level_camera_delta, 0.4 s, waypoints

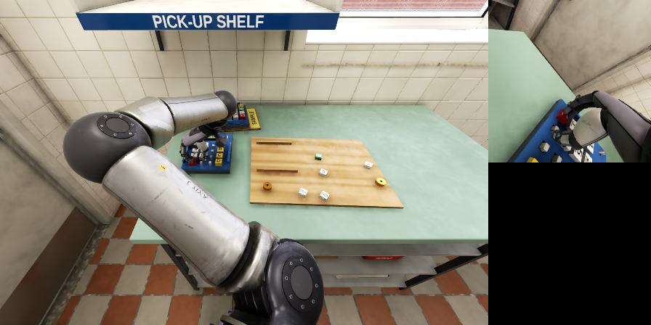R -149 409 435, 1 100 1, -100 1 1, 30, tips 13 17 105, 19 60 104, 5 59 104, -9 33 55. Base. Head -67 45. Camera 458, 0 70 71, 100 0 0

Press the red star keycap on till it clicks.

R503503499499505496504t500500500i501503502m500505503r500500500 B500500500
